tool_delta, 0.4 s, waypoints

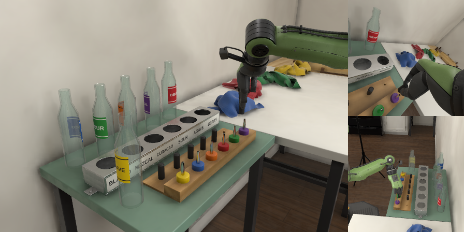R 194 293 805, 0 100 0, 12 0 99, 2, tips 15 34 124, 16 59 125, 7 44 63, -10 42 56. Base. Camera 1237, 0 38 92, 100 1 0

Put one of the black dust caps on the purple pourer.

R491494509500499495498t501511497i502489497m500500500r500499500 B500500500
